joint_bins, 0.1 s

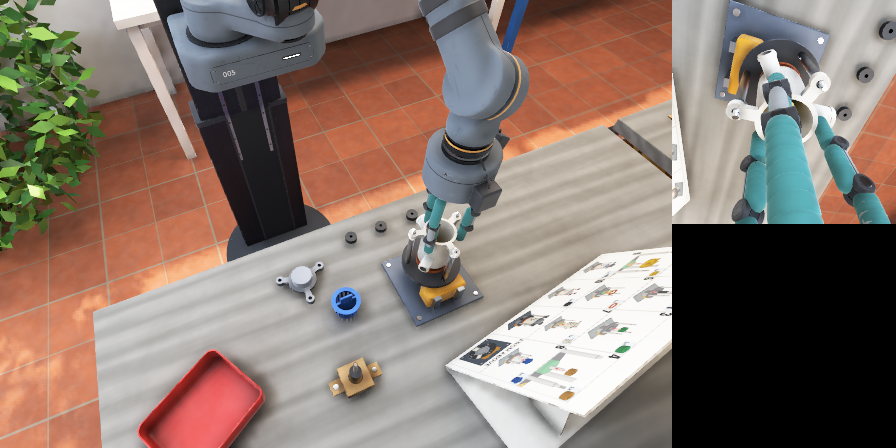R joints -39 23 47 88 -14 52 33, 591 212 995, 0 -1 -100, -50 -87 0, 56. Torso joints 884. Base. Camera 894 -88 1581, -55 20 -81, 39 92 -4

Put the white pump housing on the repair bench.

131 124 120 122 123 144 124 94 128 128 128 128
